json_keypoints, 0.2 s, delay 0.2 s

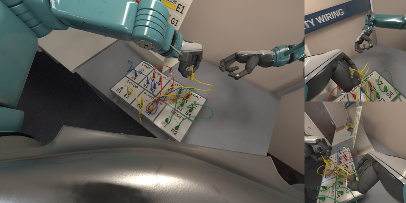R 433 -233 1044, -54 64 -54, 84 48 -26, 9, tips 18 30 107, 18 64 108, 6 43 74. L 397 -97 1068, -15 -35 -92, -79 61 -11, 0, tips 17 -36 107, 19 -53 109, 7 -45 62. Base. Camera 125 9 1354, 44 6 -90, 14 -99 0
{"right": {"points": [498.2, -309.8, 1108.9, 421.1, -239.8, 1047.6, 445.4, -225.7, 1040.0], "thumb": [17.7, 29.6, 106.7], "index": [17.6, 64.1, 107.5], "middle": [6.3, 43.3, 73.9]}, "left": {"points": [414.5, -54.7, 1179.3, 388.9, -91.2, 1067.4, 404.6, -103.3, 1069.5], "thumb": [16.9, -35.8, 106.5], "index": [18.8, -53.2, 108.7], "middle": [6.7, -44.8, 62.1]}, "base": [0.0, 0.0, 0.000]}

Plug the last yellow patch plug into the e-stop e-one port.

{"right": {"points": [509.0, -338.8, 1125.2, 445.5, -288.4, 1035.6, 470.3, -274.2, 1030.7], "thumb": [17.7, 29.7, 106.7], "index": [16.8, 64.4, 107.6], "middle": [6.3, 43.4, 74.1]}, "left": {"points": [422.4, -3.0, 1173.6, 394.4, -24.0, 1058.4, 406.2, -40.0, 1060.2], "thumb": [19.2, -46.9, 100.6], "index": [21.1, -42.0, 100.9], "middle": [6.7, -44.9, 63.0]}}
